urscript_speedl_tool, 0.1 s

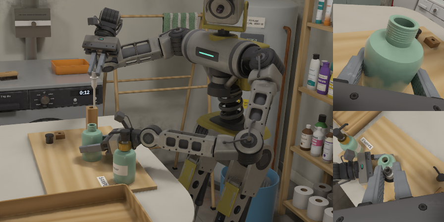R -209 381 1489, -15 70 -70, -98 0 21, 15. L -219 597 1406, -95 26 19, 20 0 98, 63. Base. Camera 653, 1 32 95, 100 -4 0

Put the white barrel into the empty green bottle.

speedl(in_tool([0.026, -0.008, 0.026, 0.00, 0.00, 0.00]), a=5) # right
rq_move(236) # right
speedl(in_tool([0.000, 0.000, 0.000, 0.00, 0.00, 0.00]), a=5) # left
rq_move(133) # left
set_base([0.000, 0.000, 0.00])
